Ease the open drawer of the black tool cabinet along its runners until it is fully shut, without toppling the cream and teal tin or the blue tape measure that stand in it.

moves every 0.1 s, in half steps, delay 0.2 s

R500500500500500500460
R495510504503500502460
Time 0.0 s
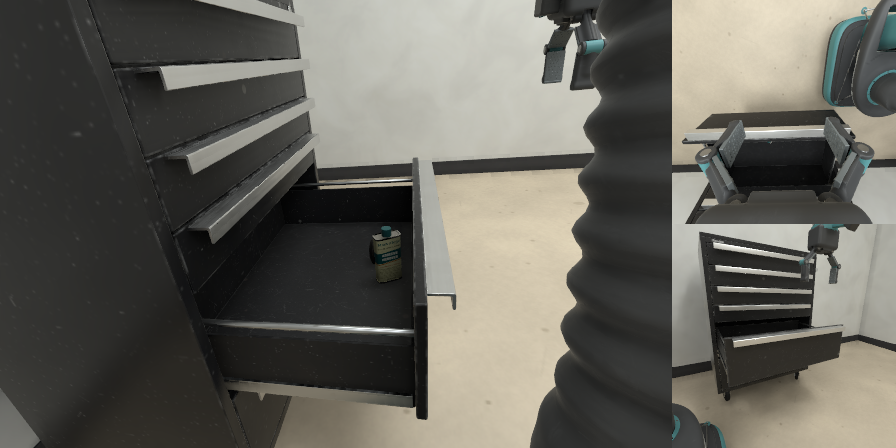C525 R581519381500600500480500402096e543480295

R487528511507498507460
R480552520512496511500
R472570529516496516460
R467578533519496518460
R468582534520496520460
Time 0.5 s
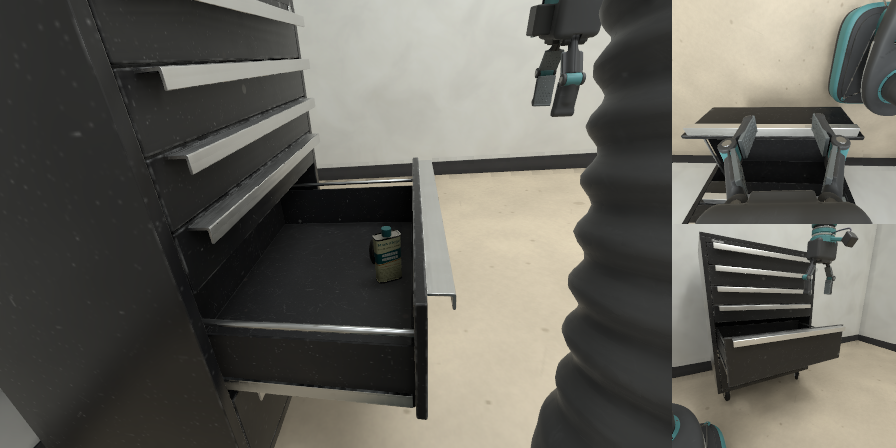C525 R578528385494600506482505402061e543479293

R469582532522496518469
R468582534522496518500
R467580533520496520500
R464580533520496520500
R459576532520496520500
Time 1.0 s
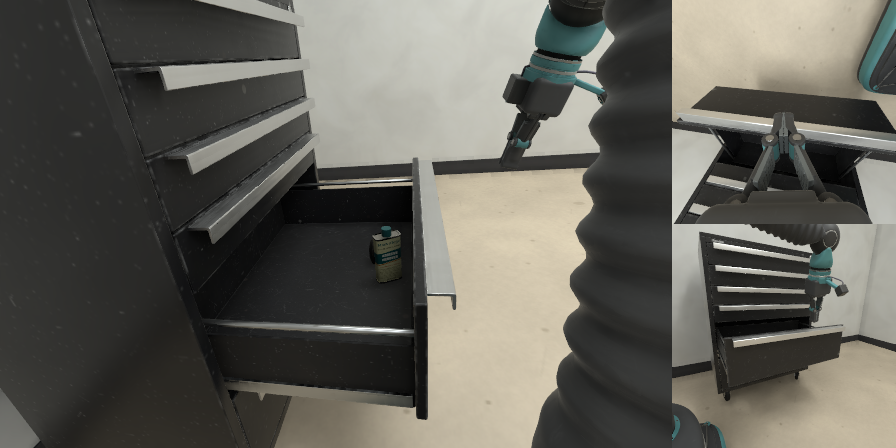C525 R569550394477595523484519403000e543479293

R455572532520496520500
R452558529520496517500
R451542524518496516500
R454524516515496513500
R462514512510498510500
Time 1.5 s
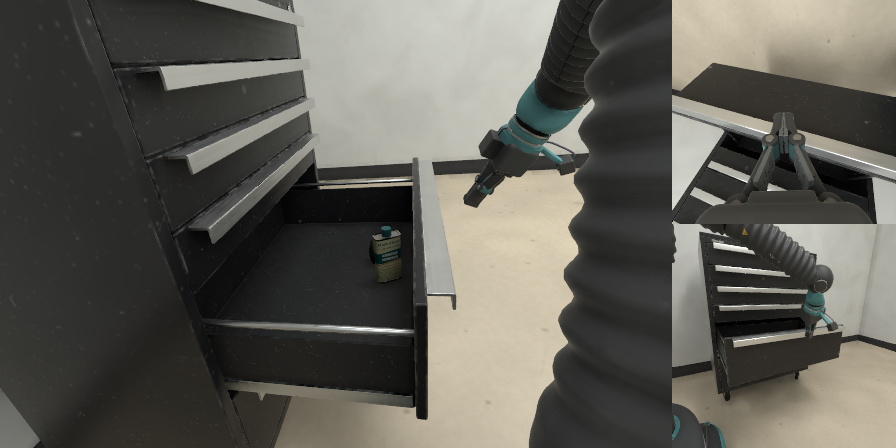C525 R558568402460584537483533407000e545481298

R467506508505500506500
R471502506503500502500
R466498505
R461498506
R449498510
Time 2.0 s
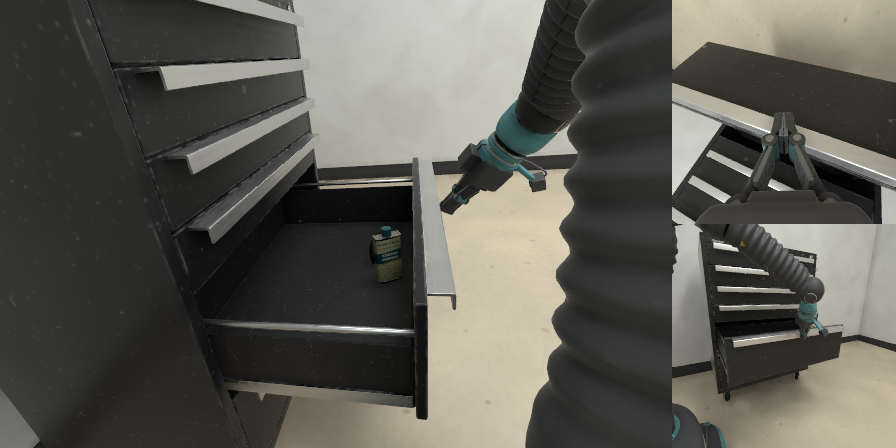C525 R548571405455579542482538409000e544481300

R439498513
R425498515
R414498517500498503500
R407498517
R403498519
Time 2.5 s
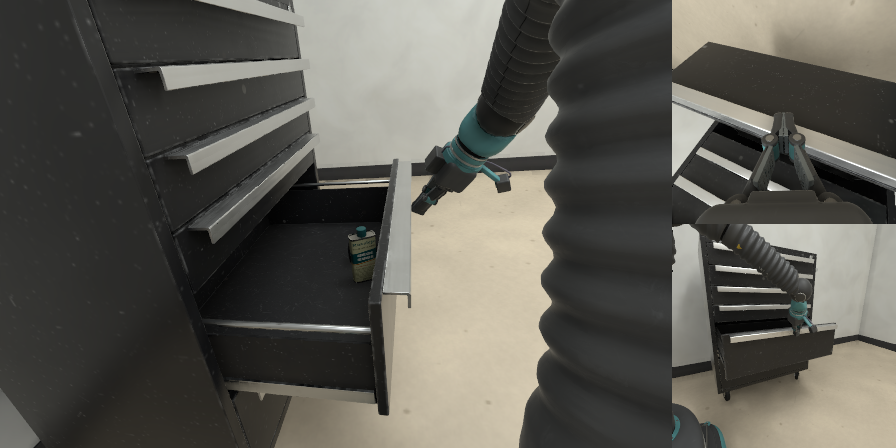C525 R533571408455579543482539410000e539481299

R400498519
R400498519500498503500
R404500517
R408500518502500504500
R414500517
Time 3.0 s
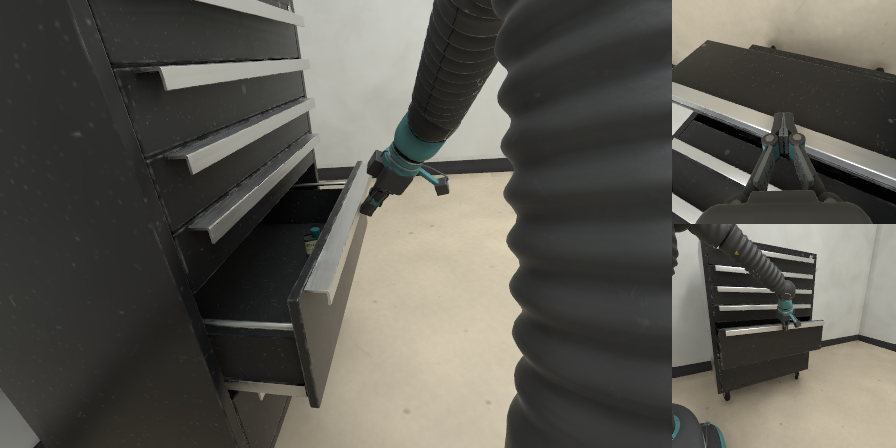C525 R508571413454578542482538409000e533481302

R422500515500498503500
R432498513
R443498511
R451498509
R461500506
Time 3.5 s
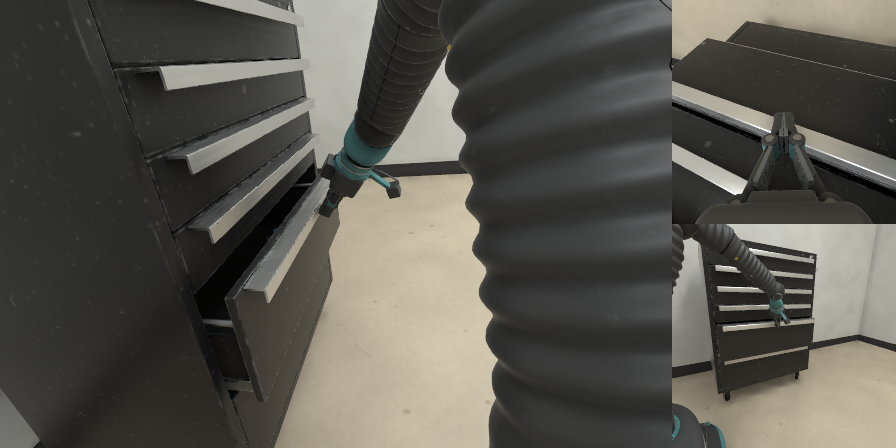C525 R488571417453577543482539410000e526483306

R469500505
R475500504500498503500
R478500504
R480498503502500501500
R483500503
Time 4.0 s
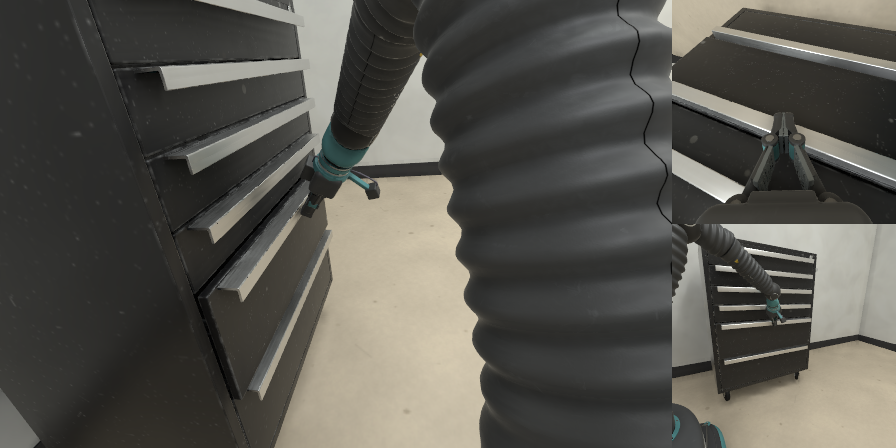C525 R479571419452577543482539410000e523484308

R485500504
R489500502
hold
hold
R520498497499500502540
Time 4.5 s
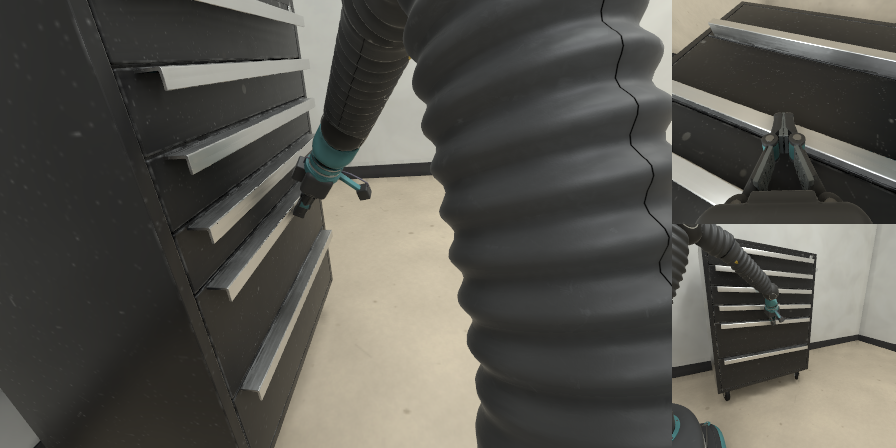C525 R475571419452577543482539410000e521485309

R547494492499500502540
R579488486502500501540
R596480480500500500540
R596470480500500500540
R583468484500500500540
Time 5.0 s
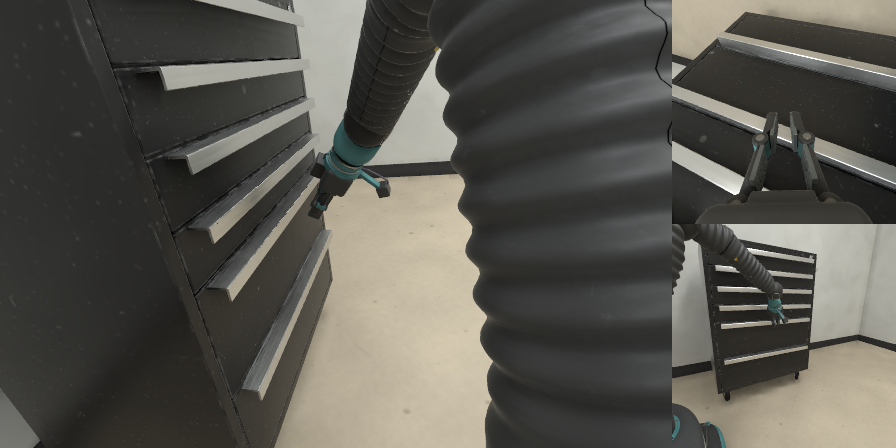C525 R487569417451576543482540410025e525483306

R561472490500500500540
R539478494498500499540
R518488496500500497540
R506496499501500498531
hold
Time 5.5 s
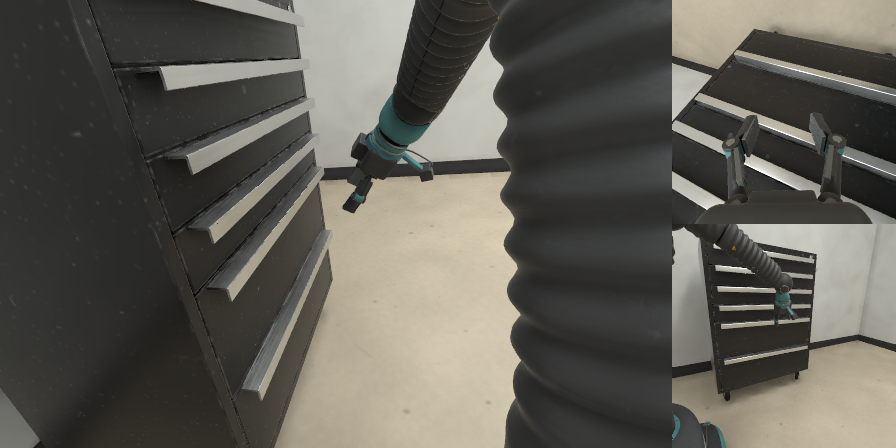C525 R504562414451576543482539410075e531480300

R500500500
hold
hold
hold
hold
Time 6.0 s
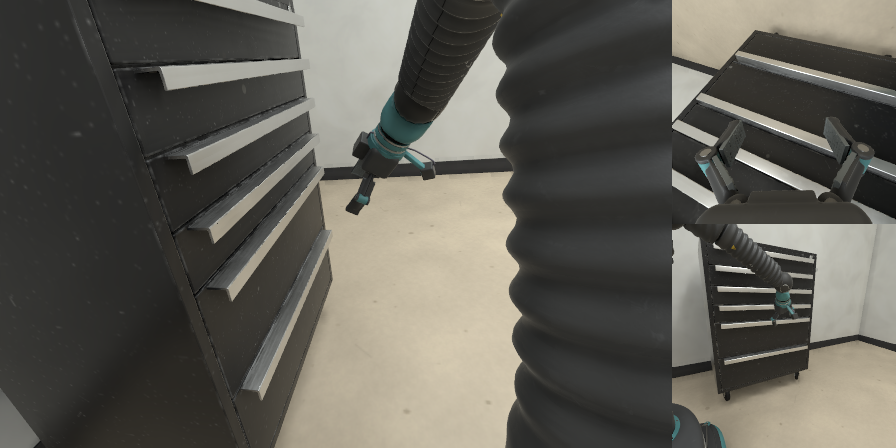C525 R504562413452576543482540410096e531480299

hold
hold
R500500500
hold
hold
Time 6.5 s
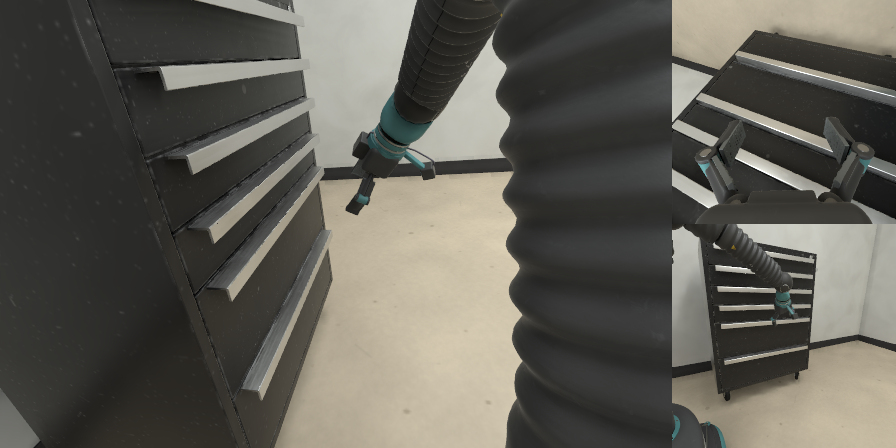C525 R504562413452576543482540410096e531480299

done
